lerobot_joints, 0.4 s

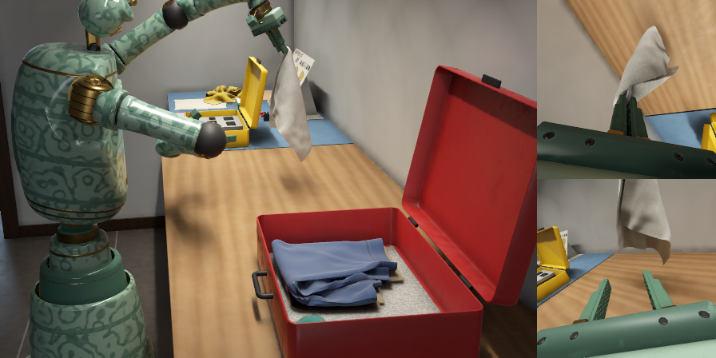R joints 84 22 -112 128 4 -98 -49, 467 39 182, 87 49 -9, 49 -87 0, 50. L joints 134 9 -102 55 132 -100 118, 655 75 436, 47 -2 -88, -58 74 -33, 3. Torso joints 270. Base. Camera 165 -2096 731, 19 93 -30, 98 -20 -2
{"right_j1.pos": 83.6, "right_j2.pos": 21.8, "right_j3.pos": -111.7, "right_j4.pos": 127.9, "right_j5.pos": 3.9, "right_j6.pos": -98.1, "right_j7.pos": -49.4, "right_grip.pos": 46, "left_j1.pos": 134.0, "left_j2.pos": 9.0, "left_j3.pos": -101.9, "left_j4.pos": 55.4, "left_j5.pos": 132.4, "left_j6.pos": -100.1, "left_j7.pos": 117.8, "left_grip.pos": 2, "t1.pos": 270.2, "forward.pos": 0.0, "left.pos": 0.0, "turn_left.pos": 0.0}

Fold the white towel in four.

{"right_j1.pos": 83.6, "right_j2.pos": 21.8, "right_j3.pos": -111.7, "right_j4.pos": 127.9, "right_j5.pos": 3.8, "right_j6.pos": -98.1, "right_j7.pos": -49.4, "right_grip.pos": 46, "left_j1.pos": 134.1, "left_j2.pos": 9.0, "left_j3.pos": -102.0, "left_j4.pos": 55.4, "left_j5.pos": 132.4, "left_j6.pos": -100.1, "left_j7.pos": 117.9, "left_grip.pos": 0, "t1.pos": 270.2, "forward.pos": 0.0, "left.pos": 0.0, "turn_left.pos": 0.0}
